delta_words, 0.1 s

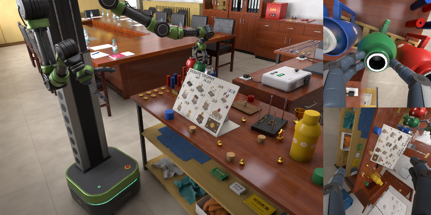R -279 419 1074, 70 60 39, 23 -70 68, 126, tips 0 -75 146, 12 74 147, -12 74 147. L 269 551 1808, 0 100 0, -58 0 81, 47, tips 0 33 146, 12 -31 147, -12 -31 147. Base. Camera 776, -2 46 89, 100 5 0

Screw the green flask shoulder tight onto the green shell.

R right 0 L near 1 ccw 1 close 16t500497499i500504500m500504500
